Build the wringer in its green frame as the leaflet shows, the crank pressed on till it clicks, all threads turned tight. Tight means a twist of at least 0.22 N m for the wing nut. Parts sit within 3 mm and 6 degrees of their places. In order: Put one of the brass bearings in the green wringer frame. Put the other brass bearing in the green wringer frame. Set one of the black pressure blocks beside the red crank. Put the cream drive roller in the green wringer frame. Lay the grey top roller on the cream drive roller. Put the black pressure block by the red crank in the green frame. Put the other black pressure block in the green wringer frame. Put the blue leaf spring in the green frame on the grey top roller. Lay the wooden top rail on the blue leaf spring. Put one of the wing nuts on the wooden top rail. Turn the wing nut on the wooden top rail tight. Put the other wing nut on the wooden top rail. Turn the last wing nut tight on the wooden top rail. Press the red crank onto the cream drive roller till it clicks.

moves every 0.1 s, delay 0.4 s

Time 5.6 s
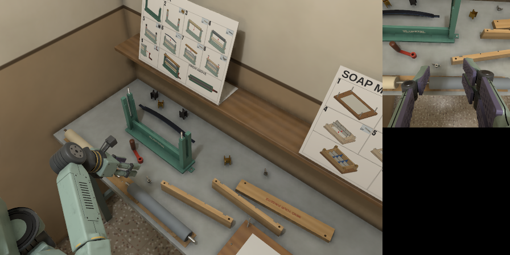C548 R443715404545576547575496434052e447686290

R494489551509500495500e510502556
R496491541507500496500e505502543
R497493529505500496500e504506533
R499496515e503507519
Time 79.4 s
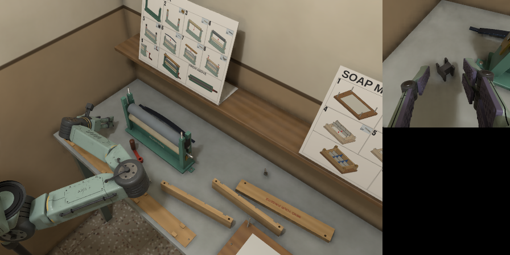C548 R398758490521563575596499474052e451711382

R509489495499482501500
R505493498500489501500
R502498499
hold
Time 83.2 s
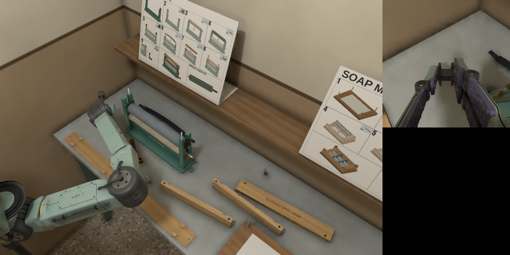C548 R405747497488567573599500516025e450698370

R513465498500519500500e495493513
R514465497500520500500e494493516
R516466497500520500500e495497518
R518468496500520500500e495500520
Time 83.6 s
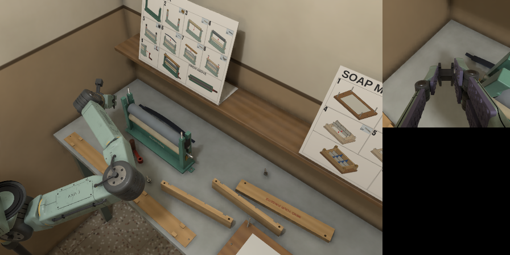C548 R410732496509567574599500488025e449694373

R521470496499520499500e494498519
R522474496499519499500e493497519
R519481498499515499500e494496515
R515488500500511499500
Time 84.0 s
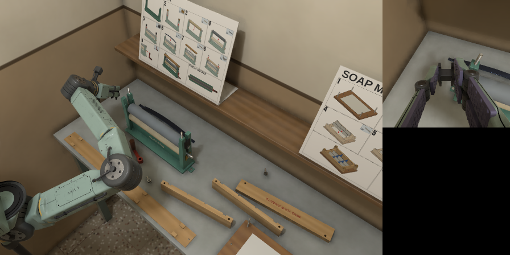C548 R416717495529567568592501461025e447692378

R509495500500506499500
hold
hold
hold
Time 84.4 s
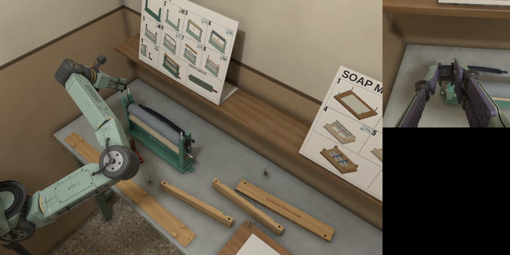C548 R424705493546567558578501438025e444691386

R499507501
R499514500
R499520500
R500522500
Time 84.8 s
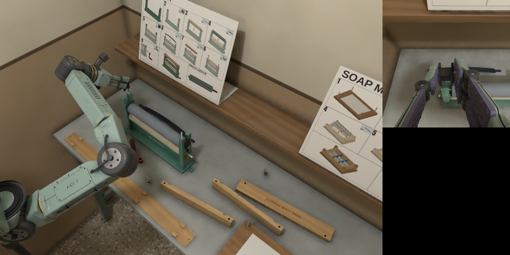C548 R426704493549567556575500434025e443689387

R500520500
R500516500500500501500
R500518499
R500521500
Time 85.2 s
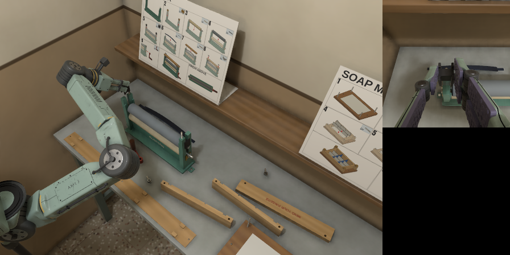C548 R426710493549567556575500434025e444691386

R500525500
R500527500
R500521500
R500514500
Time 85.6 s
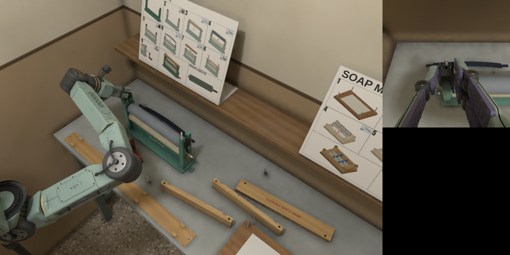C548 R426718493549567556575500434025e446695386

R500506500
hold
hold
R500500500500500500500
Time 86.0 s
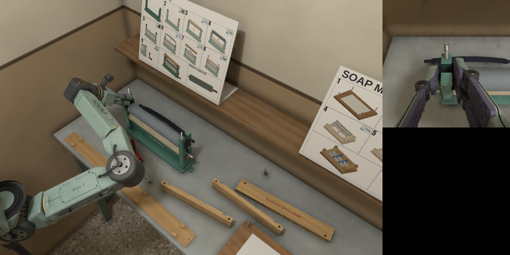C548 R426728493549567556575500434025e447700386

hold
hold
hold
R500500500500500500517
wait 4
